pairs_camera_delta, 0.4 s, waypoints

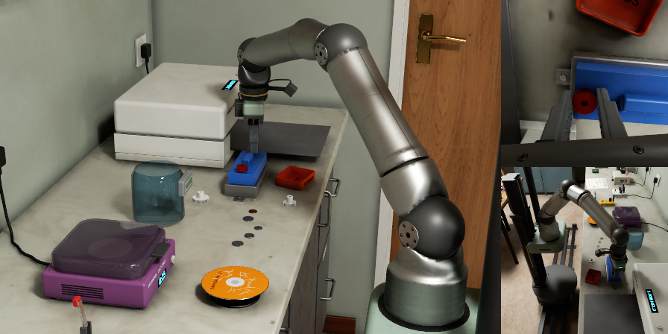R 8 -50 1996, 0 93 37, -3 37 -93, 24. Camera 752, 1 -93 -36

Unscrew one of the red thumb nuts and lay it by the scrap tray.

position x=-1 y=+0 z=+1 rotation rx=+0.3 ry=-46.7 rz=-18.1 grip=-24
